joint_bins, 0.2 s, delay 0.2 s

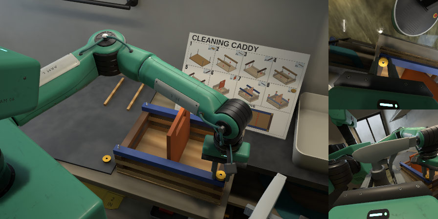R joints 72 106 -77 127 2 76 -87, 310 -321 313, -12 99 -1, 98 12 -17, 51. L joints 98 -5 -97 84 -80 83 112, 495 -175 129, -2 1 -100, -41 91 1, 25. Torso joints 566. Base. Camera 25 -390 818, 56 49 -67, 65 -76 -2

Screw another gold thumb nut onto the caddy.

128 128 128 128 128 128 128 107 128 128 128 128 128 128 128 0 128 128 128 128
